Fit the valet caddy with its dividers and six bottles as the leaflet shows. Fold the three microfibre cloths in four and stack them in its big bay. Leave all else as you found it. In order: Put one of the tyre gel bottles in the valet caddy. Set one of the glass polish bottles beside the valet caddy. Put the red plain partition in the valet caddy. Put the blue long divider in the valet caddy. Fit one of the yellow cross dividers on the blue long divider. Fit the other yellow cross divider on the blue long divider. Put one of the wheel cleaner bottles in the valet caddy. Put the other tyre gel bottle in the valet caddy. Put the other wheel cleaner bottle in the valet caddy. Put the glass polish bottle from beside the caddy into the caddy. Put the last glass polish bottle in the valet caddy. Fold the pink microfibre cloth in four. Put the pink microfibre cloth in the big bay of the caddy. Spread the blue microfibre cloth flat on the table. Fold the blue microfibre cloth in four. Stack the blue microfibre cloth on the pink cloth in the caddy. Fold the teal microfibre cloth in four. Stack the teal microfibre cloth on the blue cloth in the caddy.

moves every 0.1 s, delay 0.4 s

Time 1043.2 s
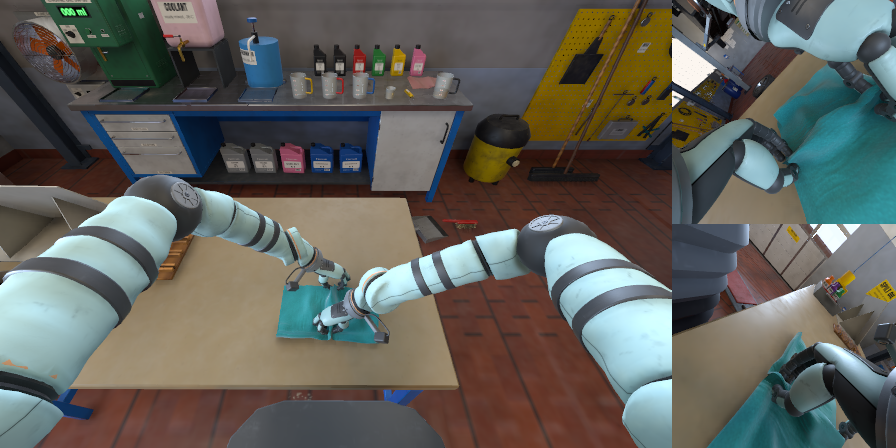C546 R494661313498600499400498500006t514536599i518551603m503558603e575573308 L494661343501600500400501491009t514467600i518447603m503442604e438560314 E500545

Rt500496501 Lt500504502i500497502
R501502499t500495501i500502501 Lt500504502
Rt500495502i500503501m500501501 Lt500505501i500496501
Rt500492502i500506501m500503501 Lt499508501i500494501m500497500
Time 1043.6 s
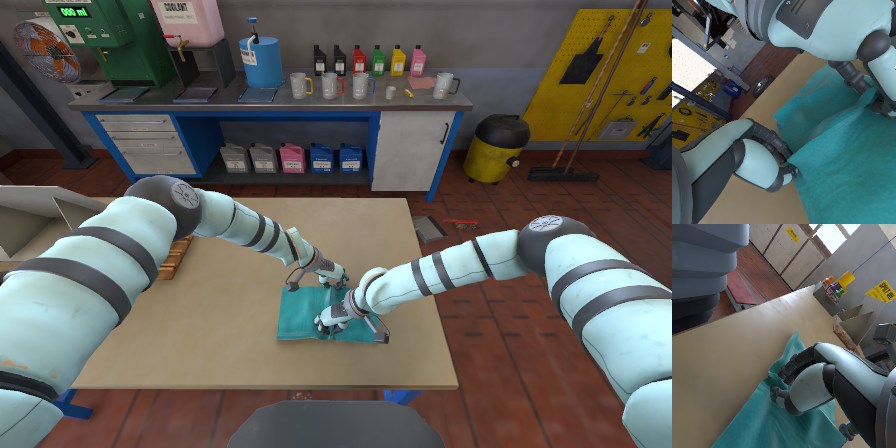C546 R494661313498600499400498500008t513532602i517550603m503554604e575573309 L494661343501600500400501491009t513469602i517449603m503446604e438560314 E500545

Rt500489502i500509501m500506501 Lt499510501i501491501m500494500
R501501499t500488502m500506501 Lt500511502i501491502m500494501
Rt500487502i500507501m500506501 Lt500510502i501491502
Rt499488501i500505501m500505501 L499501499t500510501i500492501
Rt499488501i501504501 Lt500509501i500492501m500499500
Rt499489501 Lt500508501
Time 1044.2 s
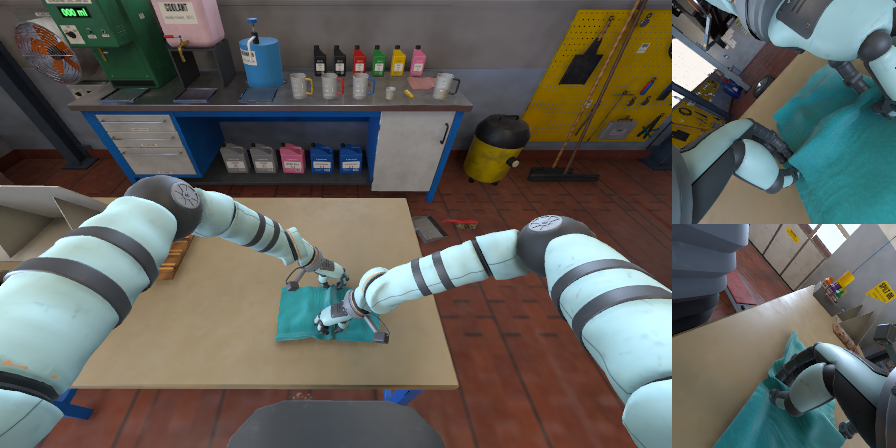C546 R494661313497600499400497500014t513529603i517555604m503556604e575573309 L494661344501600500400501491016t513473603i517447604m503443605e438560314 E500545

Rt500501500i500499500m500499500 Lt500496500i500502500m500502499
Rt501515497i499490498m500495499 Lt501485497i500509498m500505498
R500502499t503529491i499482495m500490497 Lt502475493i499516496m500509498
R500501499t504535485i499477492m501488496 Lt503475491i499516495m500508498
